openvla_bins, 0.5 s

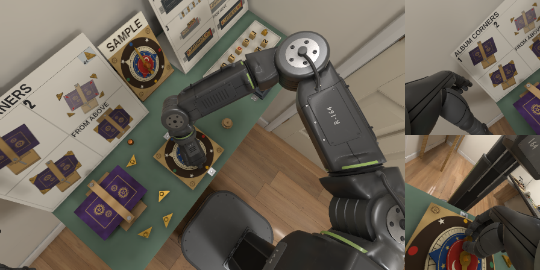R -20 70 653, -8 27 96, 50 84 -20, 9, tips 12 29 104, 20 50 105, 5 51 105, -8 36 47, -18 36 43. L -340 210 361, -8 27 96, 78 61 -11, 81, tips 13 10 103, 18 -89 104, 3 -90 105, -11 -90 102, -24 -88 86. Base. Camera 685, 8 -27 -96

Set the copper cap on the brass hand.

121 121 112 127 132 140 89 128 121 128 128 134 128 128 134 128 128 127 132 128 126 132 128 128 128 128 128 128 255 128 128 128 128 128 128 128 128 128 128 128 128 128 128 128 128 128 128
